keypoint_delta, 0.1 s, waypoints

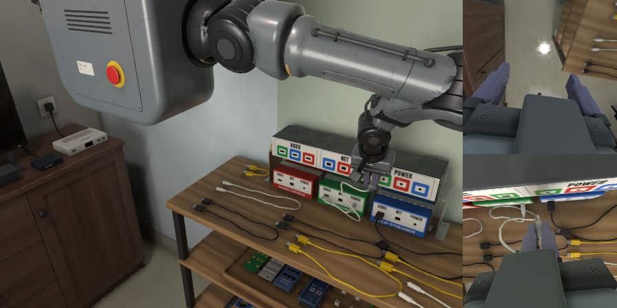R 349 535 829, 20 91 35, 86 1 -52, 10. L -279 345 1256, 0 100 0, 80 0 -60, 94. Base. Camera 704, -2 46 89, 100 5 0

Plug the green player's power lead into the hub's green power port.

R522506513518500491499500499 L501500500 B501500500
